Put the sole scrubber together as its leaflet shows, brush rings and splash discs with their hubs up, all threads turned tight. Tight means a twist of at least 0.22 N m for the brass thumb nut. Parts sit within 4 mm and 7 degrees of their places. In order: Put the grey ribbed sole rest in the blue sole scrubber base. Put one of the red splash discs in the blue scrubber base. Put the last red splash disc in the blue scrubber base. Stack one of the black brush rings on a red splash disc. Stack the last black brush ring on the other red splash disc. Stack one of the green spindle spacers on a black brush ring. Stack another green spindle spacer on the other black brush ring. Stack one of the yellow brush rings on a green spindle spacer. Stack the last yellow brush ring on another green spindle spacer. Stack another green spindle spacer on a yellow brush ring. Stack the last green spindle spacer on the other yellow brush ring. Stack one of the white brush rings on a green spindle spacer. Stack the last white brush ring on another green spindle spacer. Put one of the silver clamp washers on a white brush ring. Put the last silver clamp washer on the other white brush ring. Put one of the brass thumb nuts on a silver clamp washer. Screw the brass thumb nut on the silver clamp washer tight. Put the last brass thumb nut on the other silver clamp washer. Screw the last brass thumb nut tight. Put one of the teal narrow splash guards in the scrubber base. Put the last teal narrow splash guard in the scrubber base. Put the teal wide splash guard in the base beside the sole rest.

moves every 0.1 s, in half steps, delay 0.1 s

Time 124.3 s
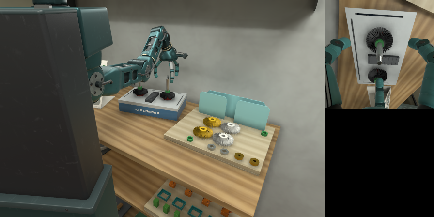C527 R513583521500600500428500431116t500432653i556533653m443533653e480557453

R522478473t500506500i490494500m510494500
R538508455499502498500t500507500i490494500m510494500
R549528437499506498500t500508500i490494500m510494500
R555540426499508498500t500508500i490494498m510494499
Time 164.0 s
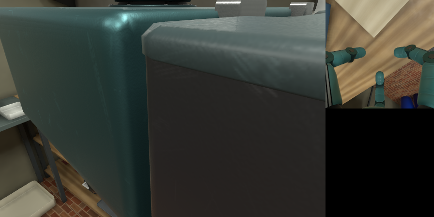C527 R508606435503599514464514408060t500461645i533519644m467519644e499599365

B455500500
B464500500
B473500500
B482500500
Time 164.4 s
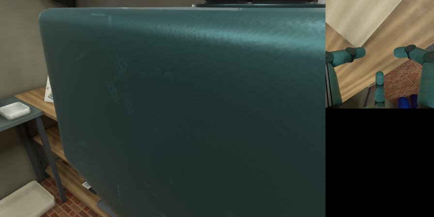C527 R520606423503599514464514408060t500461645i533519644m467519644e511599354

hold
B502500494
B510500484
B518499470
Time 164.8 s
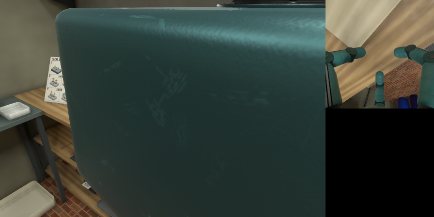C527 R523606423504599514462514408060t500461645i533519644m467519644e512599354

R502502502 B525499458
B531498448
B536498439
R502500500500502500500 B541497433
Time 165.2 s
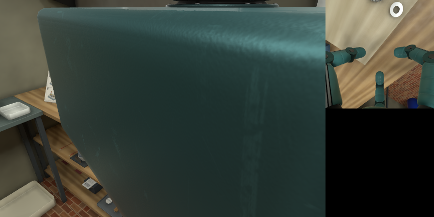C527 R538606432506599513448514415060t500461645i533519644m467519644e516599365

B543497429
B544497427
B544497428
B542497430
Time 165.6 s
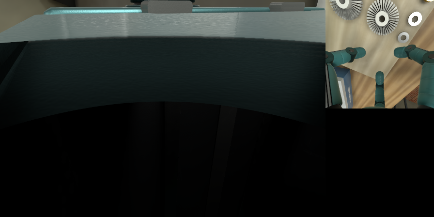C527 R561606440509599511430514430060t500461645i533519644m467519644e525599379

B539497435
B534498444
B529498454
R499498498 B522499464
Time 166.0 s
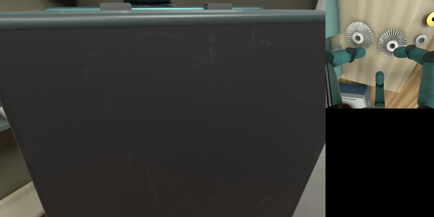C527 R580607443510599509419514443060t500461645i533519644m467519644e534599389

B514499477
R497498499 B506499490
R497498499
hold
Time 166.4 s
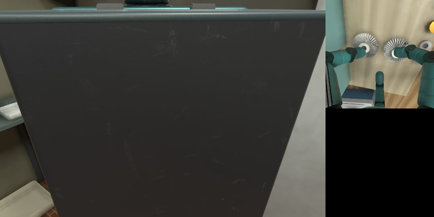C527 R584606443511599509417514447060t500461645i533519644m467519644e536599392

hold
hold
R520508500500502500500 B500500500
R542516496500506500500
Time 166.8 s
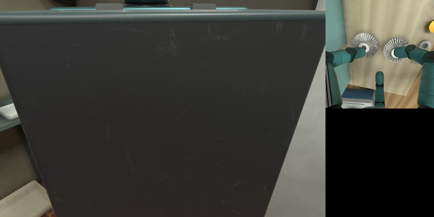C527 R585607443511599509416514447060t500461645i533519644m467519644e536599391

R565522492502510499500
R580528492504512498500
R589532492504512498500
R591534493502512499500
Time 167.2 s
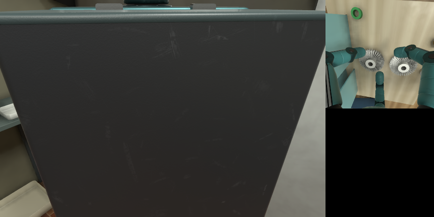C527 R602613441512599509412515454060t500461645i533519644m467519644e543597389

R593534496502512499500
R591532497504512498500
R588530499503512497500
R581530500503512497500
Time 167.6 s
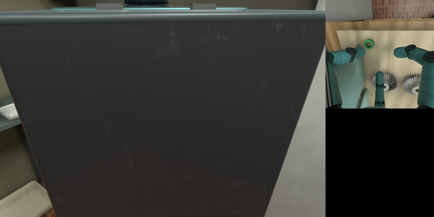C527 R622620441512599509409515462060t500461645i533519644m467519644e552588388

R564522501503508497500
R543514502501504497500
R521506501501504497500
hold
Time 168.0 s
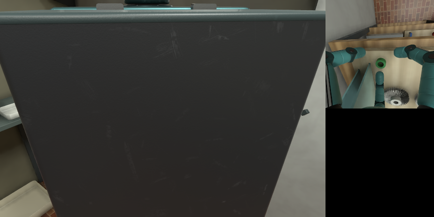C527 R632624441514599509407516467060t500461645i533519644m467519644e557580388

R500500500
hold
R500502500
R500512500
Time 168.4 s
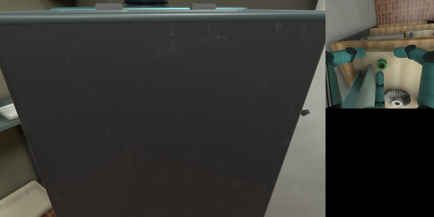C527 R632624441514599509407517467060t500461645i533519644m467519644e557580388

R500524500
R500528500
R499526503
R499522503
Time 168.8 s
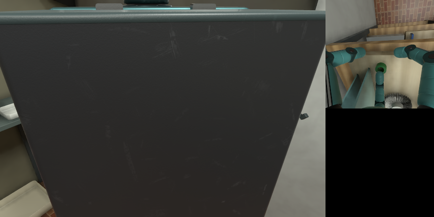C527 R632630441514599509407517467060t500461645i533519644m467519644e557581388

R500516500
R500508500
R499502498
R494500492
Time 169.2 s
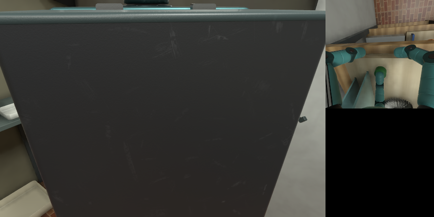C527 R632632441514599509407517467060t500461645i533519644m467519644e556581388

R487500482
R485500476
R486500475
R490500474
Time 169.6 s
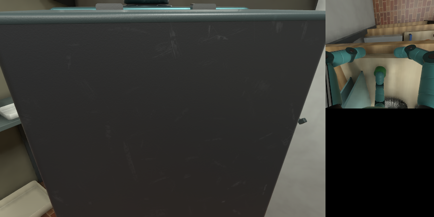C527 R629632436515598510407517467060t500461645i533519644m467519644e554589385

R492500477
R496500486501498502500
hold
R500500500500500500500
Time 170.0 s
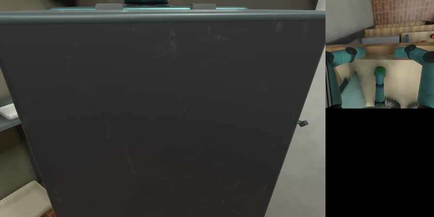C527 R628632433514598510407517467060t500461645i533519644m467519644e553592382

hold
R500496500
R499480498
R498462501
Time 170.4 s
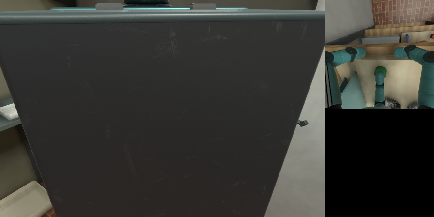C527 R628630433514598510407517467060t500461645i533519644m467519644e553592382

R496462506497502503500
R488474512494502507500t500502497i497498496m502499496
R478492519491502513500t500508492i493496492m507496492
R472508526488504517500t500510494i498499499m502499499
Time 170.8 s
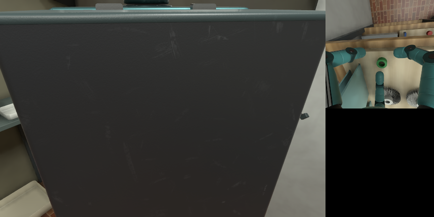C527 R625625436509599506406510467054t500464642i530517641m470517641e554587386

R474514525490504516500t500506498i493496498m507496498
R480512518492502512500t500498501i498499498m502499498
R489506510t500502498i498499496m502499496
Rt500499497i500500497m500500497
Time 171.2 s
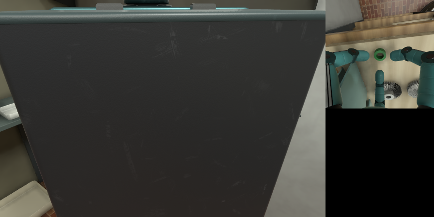C527 R621627440500600500405500469044t500468639i526515638m474515638e555579391

R497502499t500501497i498499499m502499499
Rt500501499
R500500500t500502500
hold
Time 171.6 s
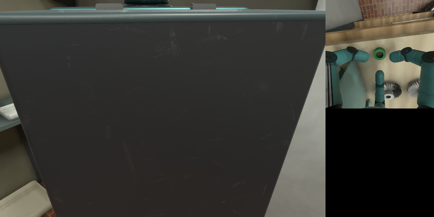C527 R621627440500600500405500469040t500471636i524514637m476514637e555580391

R500508500t500504499i495497498m505497498
R500528500t500501500i499500500m501500500
R500540500t500501500
R500538500i502501501m498501501
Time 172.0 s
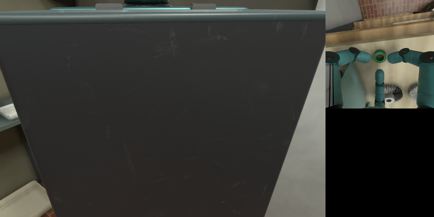C527 R621632440500600500405500469035t500473636i522513636m478513636e555581390

R500526500
hold
R500502500
Rt500503500i498499500m502499500
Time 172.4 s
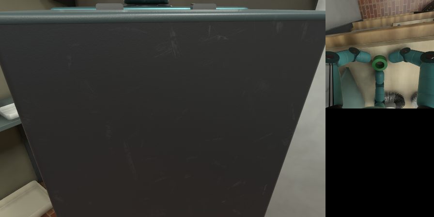C527 R621636440500600500405500469037t500473636i523513637m477513637e555581390

Rt500506500i496497500m504497500
hold
Rt500504500i495497500m504497500
Rt500503500i495497500m504497500
Rm504498500
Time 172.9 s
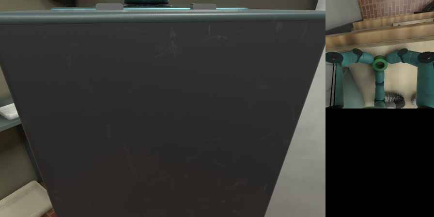C527 R621636440500600500405500469026t500479636i519511637m481511637e555581390

Rt500498500i499500500m501500500
Rt500502497i494496495m506496495
Rt500507495i488493491m512493491
Rt500510494i485492489m514492489
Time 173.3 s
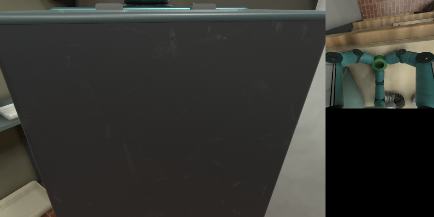C527 R621636440500600500405500469023t500480635i517510636m483510636e555581390

Ri487492491m513493491
Rt500508496
Rt500507496m512493492
R500498500i488493492
R496484500
R489468496
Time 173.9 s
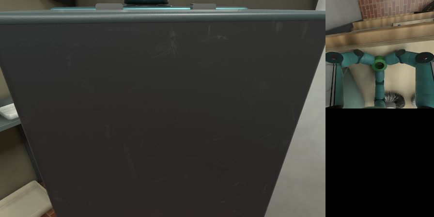C527 R621636440500600500405500469022t500480635i517510636m483510636e554582390

R464472488498496501500m511494493
R434484482498492501500
R411488475500488500500
R398486470501486502500t500506497i489494493
